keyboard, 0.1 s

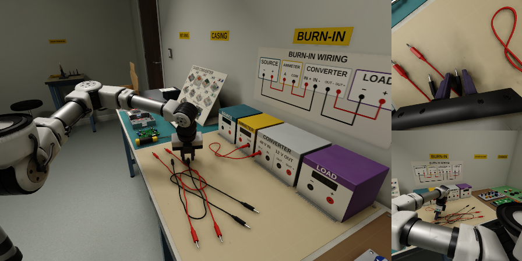R -42 451 692, -2 94 33, 100 -1 8, 26. Base. Camera 466, -1 43 90, 100 2 0

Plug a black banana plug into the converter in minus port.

> s5
